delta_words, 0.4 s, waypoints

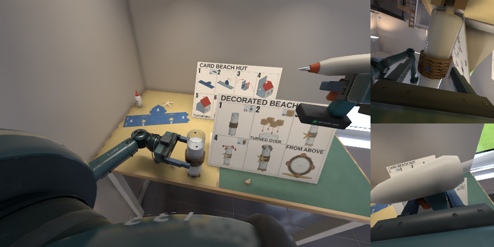R 362 174 307, 17 43 89, 98 0 -19, 55. L 21 445 314, 94 1 -33, 33 1 94, 92. Base. Camera 566, 0 69 73, 100 0 0

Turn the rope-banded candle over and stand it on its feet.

R up 1 tipaway 0 close 2 L left 25 up 29 away 37 tipaway 8 cw 8 tipleft 4 B500500500
